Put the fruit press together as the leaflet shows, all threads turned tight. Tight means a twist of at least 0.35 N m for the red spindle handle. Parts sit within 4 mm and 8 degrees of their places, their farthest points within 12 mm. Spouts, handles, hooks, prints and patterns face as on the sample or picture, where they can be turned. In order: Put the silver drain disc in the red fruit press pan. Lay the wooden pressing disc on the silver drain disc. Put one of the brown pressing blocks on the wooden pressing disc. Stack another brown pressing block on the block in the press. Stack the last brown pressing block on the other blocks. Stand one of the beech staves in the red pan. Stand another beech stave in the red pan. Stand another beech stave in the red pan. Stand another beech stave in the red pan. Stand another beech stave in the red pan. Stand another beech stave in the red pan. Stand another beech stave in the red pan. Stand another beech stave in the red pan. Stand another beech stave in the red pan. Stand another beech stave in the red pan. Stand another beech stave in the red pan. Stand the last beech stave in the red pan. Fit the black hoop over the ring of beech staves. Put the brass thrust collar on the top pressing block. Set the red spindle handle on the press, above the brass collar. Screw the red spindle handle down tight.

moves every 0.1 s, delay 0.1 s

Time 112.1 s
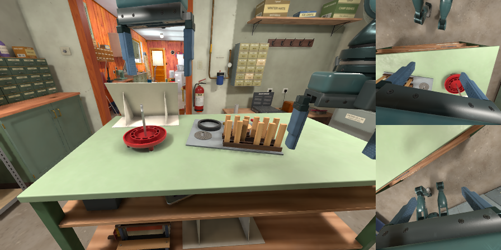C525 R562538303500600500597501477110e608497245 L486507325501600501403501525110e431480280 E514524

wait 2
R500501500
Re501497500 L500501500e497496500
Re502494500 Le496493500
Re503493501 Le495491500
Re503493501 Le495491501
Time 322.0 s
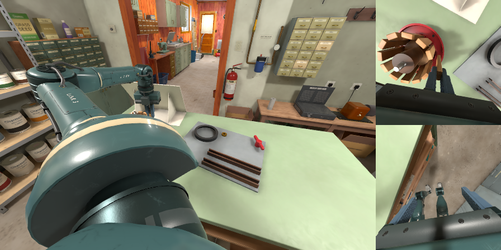C536 R597583232500600500547500412110e595507159 L453595399500600500600500493010e420531332 E563535

L500500500
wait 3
L499500500
L497500500
L494500501
L492500501
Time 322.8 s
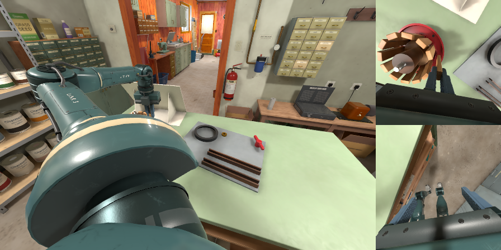C536 R597583232500600500547500412110e596507159 L453595399501600500600499493010e420531332 E563535

L491500501
L491500500
L493500500
L496500500
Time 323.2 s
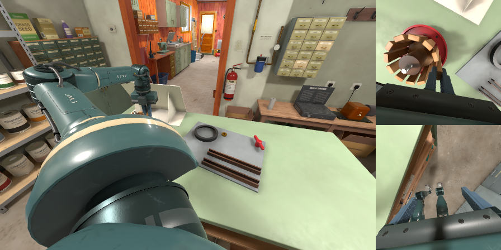C536 R597583232500600500547500412110e596507159 L449595400501600500600499493010e419531331 E563535

hold
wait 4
L500501501
L500503501
L500505500
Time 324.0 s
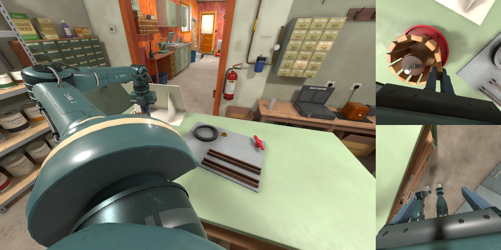C536 R597583232500600500547500412110e596507159 L448595400501600500600499493010e419531331 E563535

L500506500
L500505500
L500505500
L500506500
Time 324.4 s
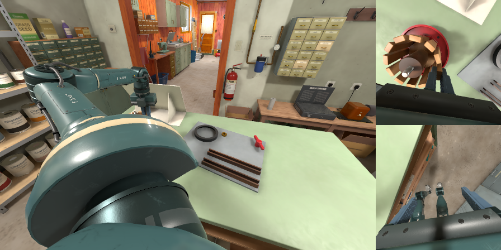C536 R597583232500600500547500412110e596507159 L448598400501600500600499493010e419531331 E563535

L500506500
L500505501
L500505501
L499506501
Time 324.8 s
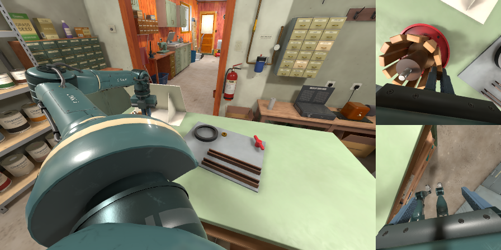C536 R597583232500600500547500412110e596507159 L448600400501600500600499493010e419532332 E563535

L500506500
L500505500
L500505501501501500500
hold
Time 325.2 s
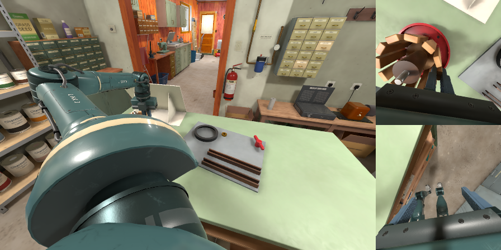C536 R597583232500600500547500412110e596507159 L448602400501600500600499493010e420532332 E563535

L500502501
hold
hold
L500501501500500500500
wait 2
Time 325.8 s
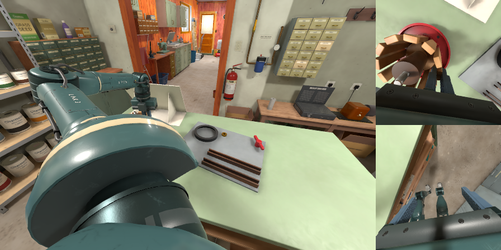C536 R597583232500600500547500412110e596507160 L448603400501600500600499493010e420532332 E563535

hold
L500500500500500500500
hold
hold
hold
L500500500500500500512
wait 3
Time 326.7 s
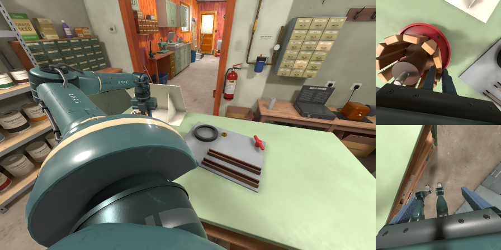C536 R597583232500600500547500412110e596507159 L448603400501600500600499493022e420532332 E563535

hold
hold
hold
hold
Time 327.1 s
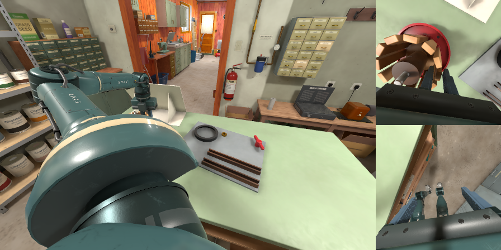C536 R597583232500600500547500412110e596507159 L448603400501600500600499492022e420532332 E563535

hold
hold
hold
hold
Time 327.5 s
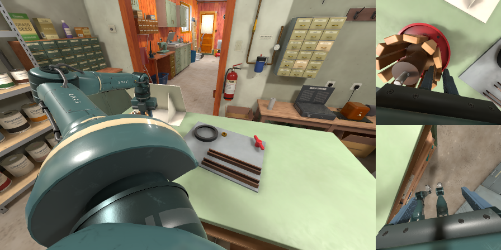C536 R597583232500600500547500412110e596507159 L448603400501600500600499492022e420532332 E563535

hold
hold
hold
L500496500
L501490501501500500500
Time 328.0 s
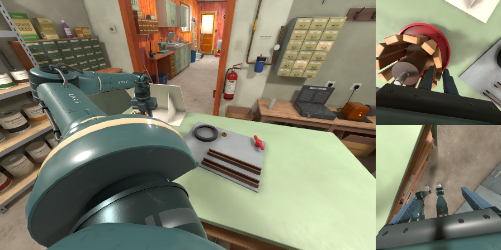C536 R597583232500600500547500412110e596507159 L448603400501600500600499492022e420532332 E563535

L506481504501501500500
L513475509501502500500
L526478515500505500500
L539485519500507500540
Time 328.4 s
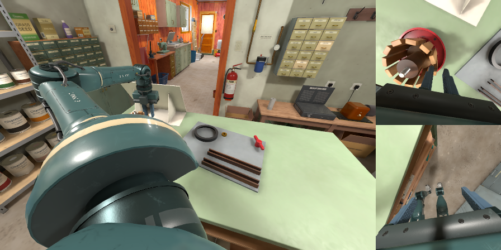C536 R597583232500600500547500412110e596507160 L452594403501600501600499490022e421531333 E563535

L548499517500508500540
L554512512500508500540
L555520508501508500540
L557523505501509500539
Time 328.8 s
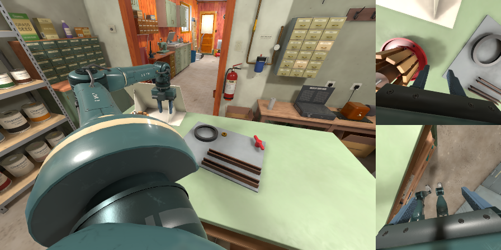C536 R597583232500600500547500412110e596507159 L474595409501600500597499478048e432536344 E563535

L557524504500509500500
L556525505500509500500
L557525505501509500500
L556524504501508500500
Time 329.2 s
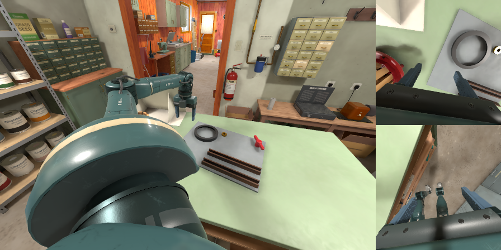C536 R597583232500600500547500412110e596507159 L500606411501600500593500464083e447545354 E563535

L555525504501508499500e545518511
L551525504501508499500
L539524504501506500500
L526525502500504500500
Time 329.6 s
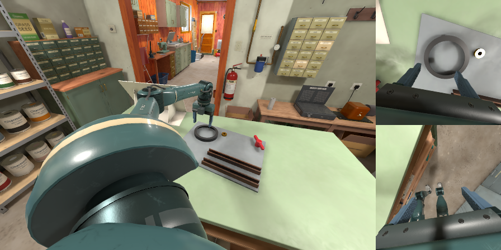C536 R597583232500600500547500412110e595507159 L523617413501600501588499453083e468554359 E563535

L513520501
L504513501
L500506500501500500500
L500502500
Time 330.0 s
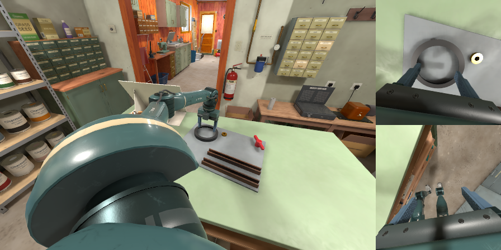C536 R597583232500600500547500412110e595507159 L528625414501600501587500451083e477559359 E563535

hold
hold
hold
L500501499
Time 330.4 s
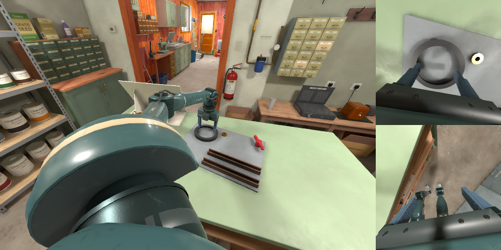C536 R597583232500600500547500412110e595507159 L528625414501600502587500451083e476559359 E563535

L500504499
L500507500499500500500
L500508500
L500508500
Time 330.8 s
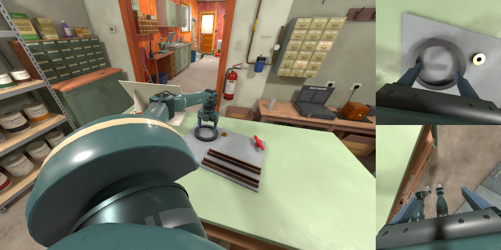C536 R597583232500600500547500412110e595507159 L528627413501600501587499451083e477559359 E563535

L500508500
L500506500
L500503500500500500517
L499501500
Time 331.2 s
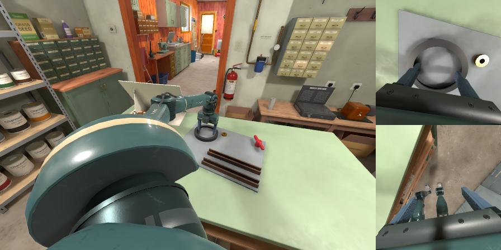C536 R597583232500600500547500412110e595507159 L528630413501600501587499451083e478561358 E563535

hold
L499500501
hold
L500500500
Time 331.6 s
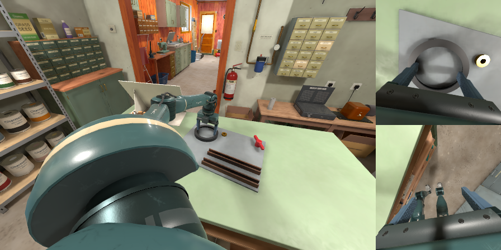C536 R597583232500600500547500412110e595507159 L528630414501600501587499451095e478561358 E563535

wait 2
L500495500
L499490500
L494481500
L488475498
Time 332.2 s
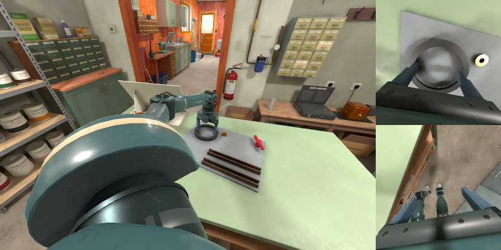C536 R597583232500600500547500412110e595507159 L528628413501600501587499451095e477560358 E563535

L476472496499501499500
L466471496
L460471495500501500500
L458472494500502500500
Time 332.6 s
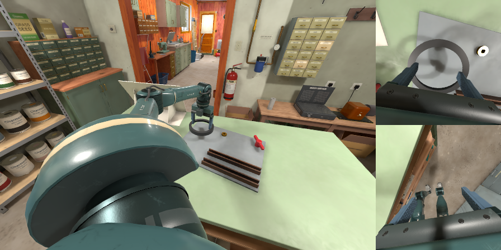C536 R597583232500600500547500412110e595507159 L518616412502600500587498450095e465554358 E563535

L457472494
L457472494499501500500
L457472494500501500500
L457472495500502501500
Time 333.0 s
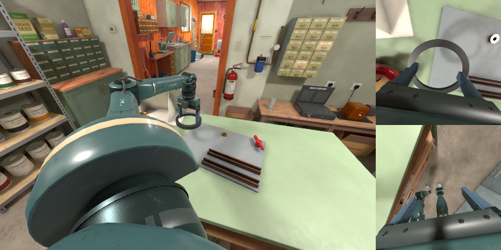C536 R597583232500600500547500412110e596507159 L499604410502600500586498448095e447545354 E563535

L458472495
L458472494499501500500
L457472494
L457472494500501500500e476490480
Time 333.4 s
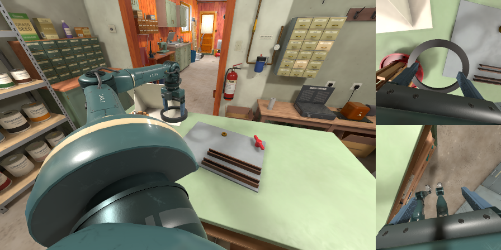C536 R597583232500600500547500412110e595507159 L480592407501600500584499446095e434537346 E563535

L457475495500502500500
L455480495
L453487494500501500500
L453494493
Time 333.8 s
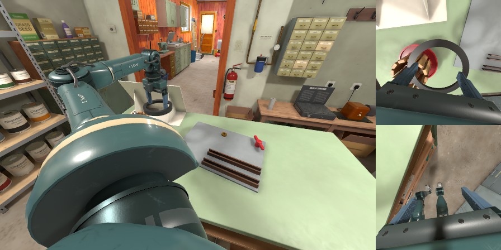C536 R597583232500600500547500412110e596507159 L460581405502600500583499445095e425533338 E563535

L457500494e486497484
L462506495e488501486
L470514496
L477519497
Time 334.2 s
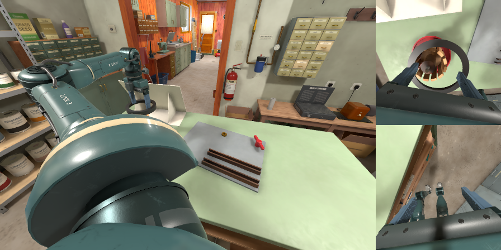C536 R597583232500600500547500412110e596507159 L441581402502600501583499444095e418531330 E563535

L485520498
L491518499
L496513500
L499507500
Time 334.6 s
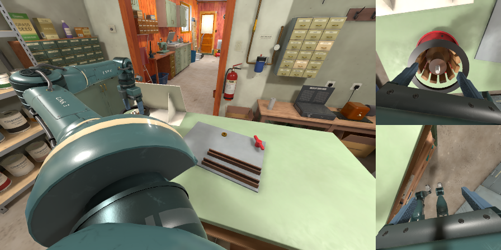C536 R597583232500600500547500412110e596507159 L433589401502600501583499444095e416532327 E563535

hold
hold
hold
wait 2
L500501499
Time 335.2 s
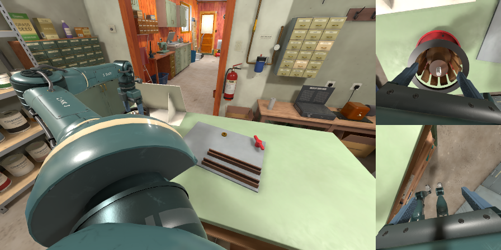C536 R597583232500600500547500412110e596507159 L433591401502600501583499444095e416533327 E563535

L500503499
L500504500500501500500
L500504500
L501505500
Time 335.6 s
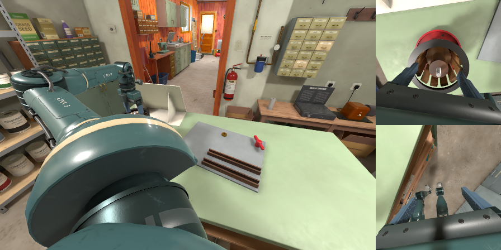C536 R597583232500600500547500412110e596507159 L433593401501600501582499443095e416533327 E563535

L500506500
L500508500
L499510499
L499511499
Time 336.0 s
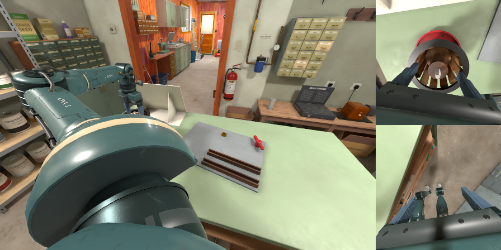C536 R597583233500600501547501412110e595507160 L433594401501600501582500443095e416533328 E563535

L498512499
L500513499
L500514499
L498513499
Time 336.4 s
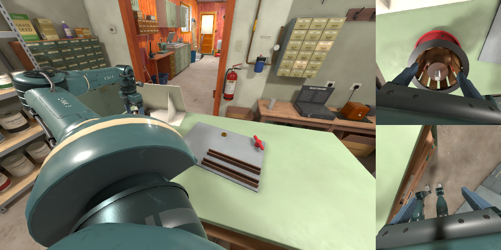C536 R597583233500600501547501412110e595507160 L433595402502600502582500443095e416533328 E563535

L500511500
hold
hold
hold
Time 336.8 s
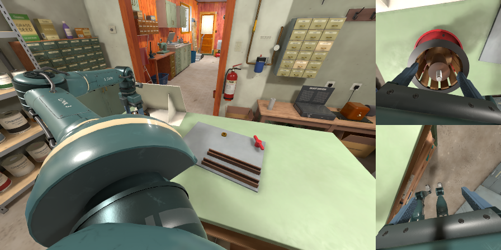C536 R597583233500600501547501412110e595507160 L432597401501600502583500444095e415534328 E563535

L500509501499500500500
hold
hold
hold
L501503500
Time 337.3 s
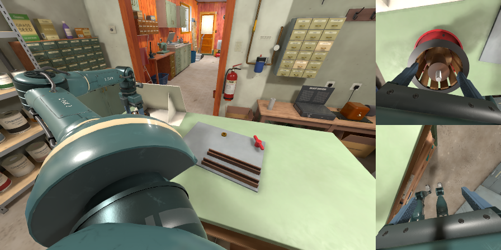C536 R597583233500600501547501412110e595507160 L433597401501600502583500444095e416533328 E563535

L501499500e499503499
L500498500
L500498500
hold
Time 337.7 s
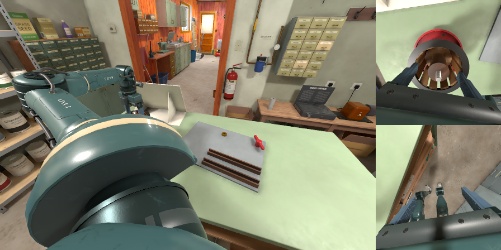C536 R597582232500600500547500412110e596507159 L433596401501600501583500444095e416534327 E563535

hold
L500499500500500500492
hold
hold
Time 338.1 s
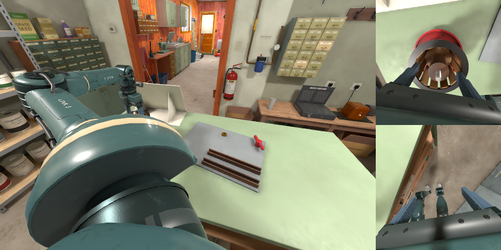C536 R597583232500600500547500412110e595507159 L433596401501600501583500444087e416534327 E563535

hold
L500501500
hold
hold
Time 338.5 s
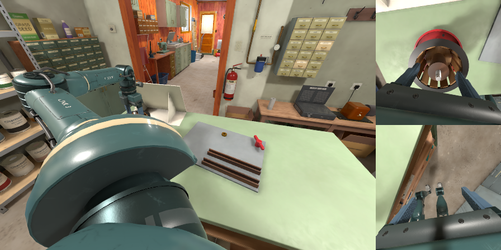C536 R597583232500600500547500412110e595507159 L433596401501600501583500444087e416534327 E563535

hold
L500497500
L500494500
L500493500
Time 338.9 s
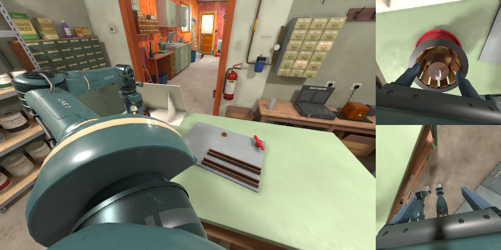C536 R597583232500600500547500412110e595507159 L433595401501600501583500444087e416534327 E563535

L500493500500500500523
hold
hold
hold
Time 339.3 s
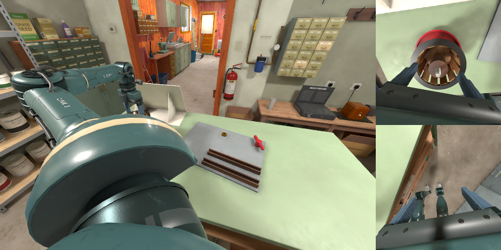C536 R597583232500600500547500412110e595507159 L433593401501600501583500444101e416533327 E563535

hold
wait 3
L500503500
L500506500
L501507500
